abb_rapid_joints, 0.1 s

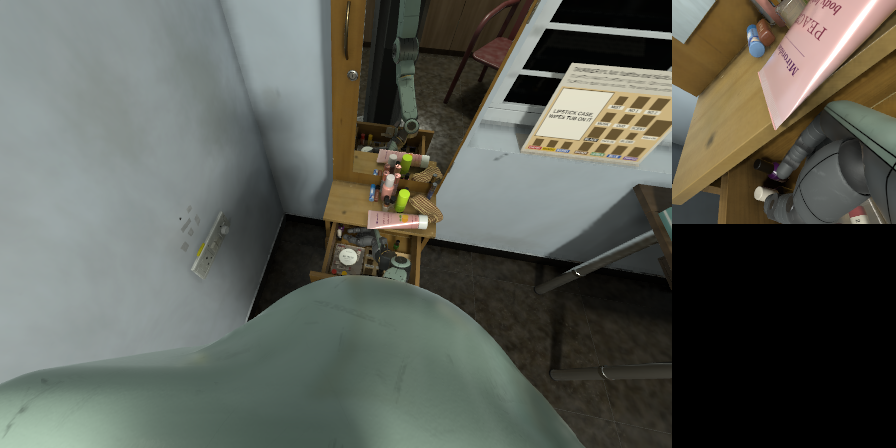R joints 15 12 48 76 -53 -8, 606 90 65, 10 95 -29, 89 -22 -40, 10, tips 20 36 149, 21 77 150, 8 52 90, -13 48 80. Torso joints 591. Base. Camera 95 17 1005, 50 13 -86, 25 -97 0
MoveAbsJ [15.4,12.1,48.1,75.8,-52.7,-8.2], vmax, fine, tool0;
g_MoveTo 9.7;
Set_thumb [19.5,35.8,148.7];
Set_index [20.7,76.7,150.4];
Set_middle [8.2,52.5,89.8];
Set_ring [-13.0,48.2,80.2];
Set_torso [590.7];
Set_base [0.0,0.0,0.0];

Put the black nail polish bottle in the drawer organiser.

MoveAbsJ [15.7,17.8,36.3,81.1,-54.9,-19.8], vmax, fine, tool0;
g_MoveTo 9.5;
Set_thumb [19.7,36.0,148.2];
Set_index [20.8,77.0,149.8];
Set_middle [8.2,52.5,89.9];
Set_ring [-13.0,48.2,80.3];
